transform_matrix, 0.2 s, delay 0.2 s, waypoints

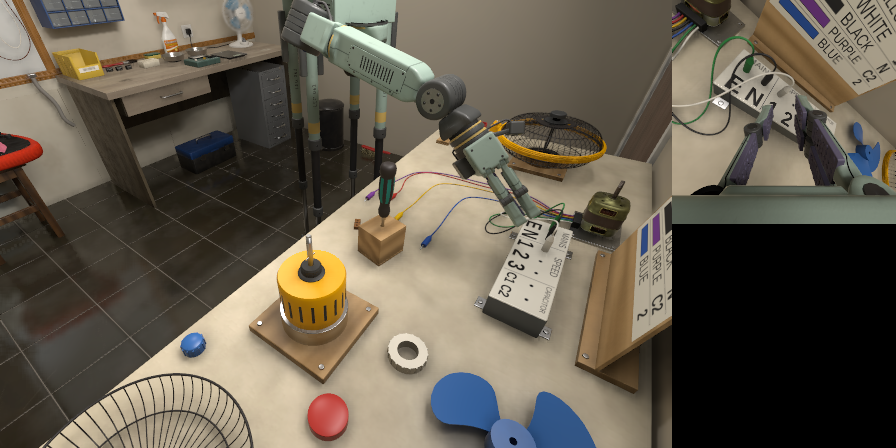R 935 -32 109, 66 34 -67, 74 -46 49, 28. Base. Camera 1274 -515 463, -74 29 -61, 37 93 -1
matrix: 0.142 0.736 0.662 0.935 0.820 -0.462 0.339 -0.032 0.555 0.494 -0.669 0.109; gripper: 0.028
base: 0.000 0.000 0.000

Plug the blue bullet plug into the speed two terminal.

matrix: -0.051 0.889 0.455 0.908 0.969 -0.067 0.240 -0.067 0.244 0.453 -0.858 0.101
